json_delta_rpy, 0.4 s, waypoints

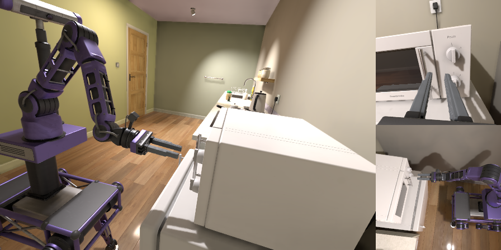R 678 -110 119, 99 2 -10, 0 -98 -22, 26. Camera 790 -575 363, -17 94 -30, 97 21 10

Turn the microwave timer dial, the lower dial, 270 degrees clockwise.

{"arm": {"position": {"x": 15.9, "y": -37.8, "z": -59.7}, "rotation": {"roll": -11.1, "pitch": -2.9, "yaw": -3.3}}}
